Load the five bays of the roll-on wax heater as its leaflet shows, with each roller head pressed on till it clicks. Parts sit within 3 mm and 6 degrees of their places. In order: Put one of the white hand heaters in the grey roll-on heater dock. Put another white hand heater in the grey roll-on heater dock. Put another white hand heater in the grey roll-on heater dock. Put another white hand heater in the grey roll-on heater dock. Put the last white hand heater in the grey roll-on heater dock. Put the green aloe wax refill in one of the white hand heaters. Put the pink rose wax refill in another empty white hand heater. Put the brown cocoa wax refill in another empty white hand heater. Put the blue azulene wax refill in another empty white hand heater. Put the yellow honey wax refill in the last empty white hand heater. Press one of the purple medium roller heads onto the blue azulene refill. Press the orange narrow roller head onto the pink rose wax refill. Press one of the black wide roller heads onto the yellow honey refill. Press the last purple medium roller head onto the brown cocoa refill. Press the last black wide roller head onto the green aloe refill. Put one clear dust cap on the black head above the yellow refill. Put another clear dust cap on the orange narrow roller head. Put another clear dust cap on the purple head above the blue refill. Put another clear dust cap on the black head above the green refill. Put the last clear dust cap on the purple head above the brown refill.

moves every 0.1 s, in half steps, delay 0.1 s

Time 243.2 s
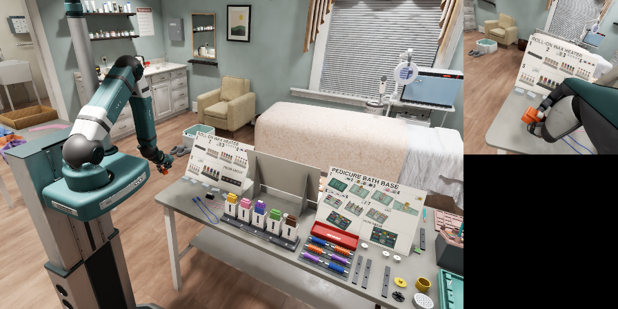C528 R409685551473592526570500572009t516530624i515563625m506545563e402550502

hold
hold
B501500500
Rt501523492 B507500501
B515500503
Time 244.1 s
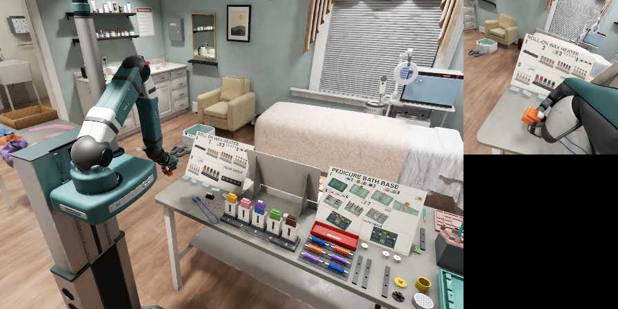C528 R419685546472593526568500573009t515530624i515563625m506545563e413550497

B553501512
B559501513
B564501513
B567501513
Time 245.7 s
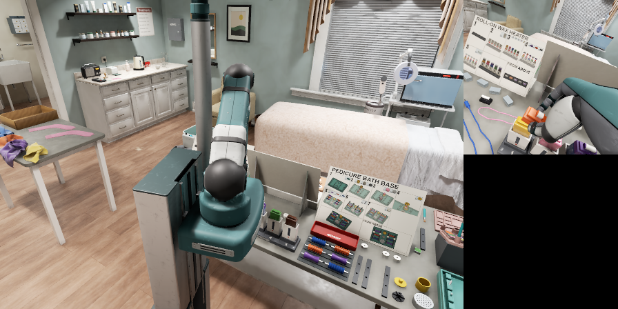C528 R503685516468592521556500583009t515530624i515563625m506545563e505550467

B539501507
B531500506
B523500504
B514500503
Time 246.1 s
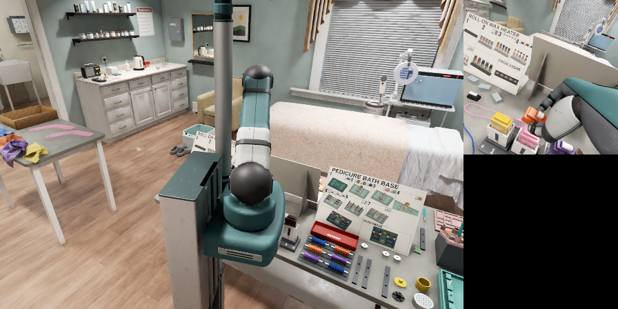C528 R515685513468592520554500584009t515530624i515563625m506545563e517550464

B507500502
hold
hold
Rt503523491i504478492
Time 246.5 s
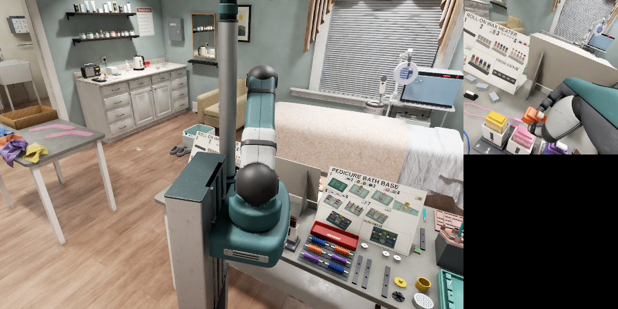C528 R516685513468592520554500584009t515530624i515563625m506545563e519550464

hold
hold
B497500500
B486500500
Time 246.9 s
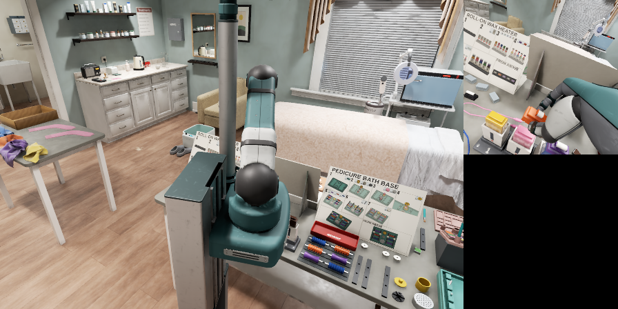C528 R516685513468592520554500584008t515531623i516564625m506545563e519550464

B470500500
B455500501
B447500501
B446500501
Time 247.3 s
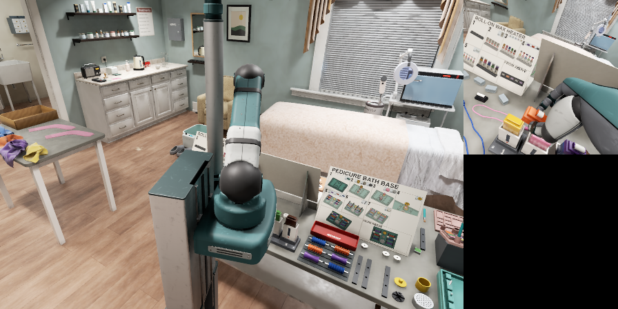C528 R500685516468592520554500584008t515531623i516564625m506545563e503550467

B451500501
B462500500
B478500500
Rt503521492
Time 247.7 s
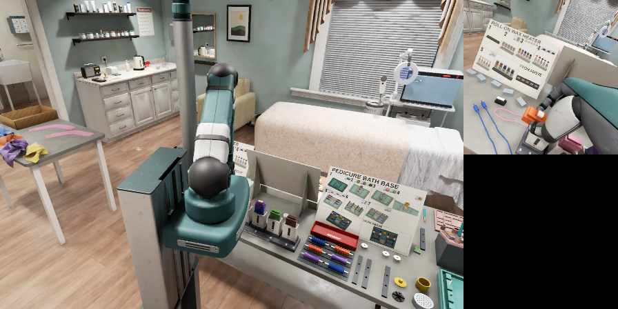C528 R483685520468593520554500584008t515531623i516564625m506545563e487550471

hold
hold
hold
hold
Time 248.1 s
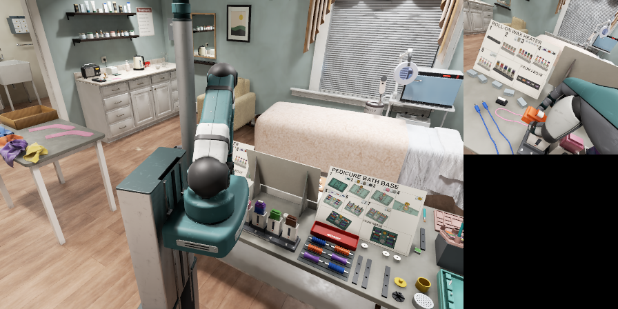C528 R484685520468592520554500584008t515531623i516564625m506545563e487550471

hold
hold
hold
hold
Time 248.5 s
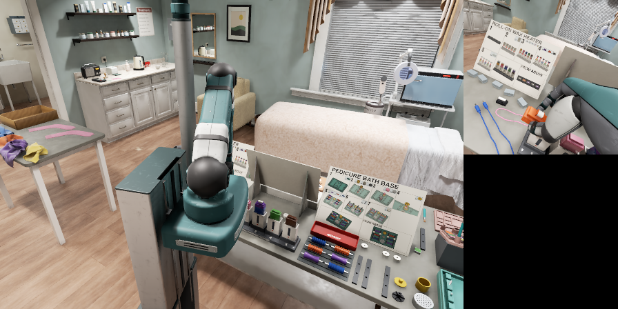C528 R484685520468592520554500584008t515531623i516564625m506545563e487550471

R516504497499500496500
R538510495497502494500
R565520490494502489500
R589526484493502485500
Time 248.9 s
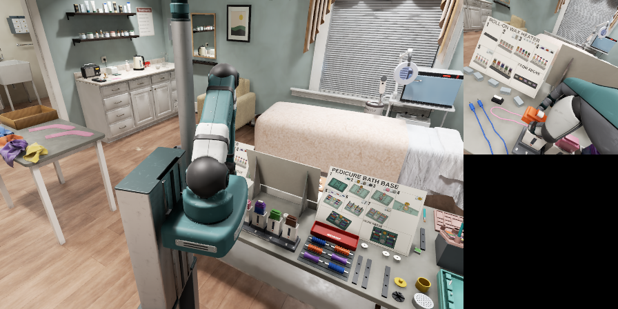C528 R491687519472594518555500584008t515531623i516564625m506545563e491552471

R600528478491502483500
R599528472491502483500t504521492
R579522476494502487500
R554516482494502491500
